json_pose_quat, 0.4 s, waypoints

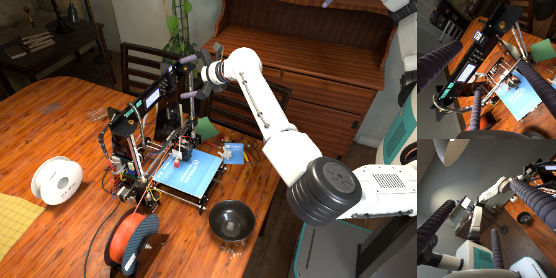R 492 -142 749, 19 98 -7, 98 -19 2, 116. L 803 135 487, 82 -23 -52, -48 -76 -43, 116. Camera 406 848 1003, 30 -65 -70, -91 -42 0
{"right": {"position": [0.492, -0.142, 0.749], "rotation": [0.430, -0.560, -0.470, -0.529], "gripper": 0.116}, "left": {"position": [0.803, 0.135, 0.487], "rotation": [0.062, -0.803, 0.338, -0.488], "gripper": 0.116}}

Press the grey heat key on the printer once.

{"right": {"position": [0.492, -0.141, 0.749]}, "left": {"position": [0.790, 0.132, 0.517], "rotation": [0.046, -0.785, 0.367, -0.497]}}
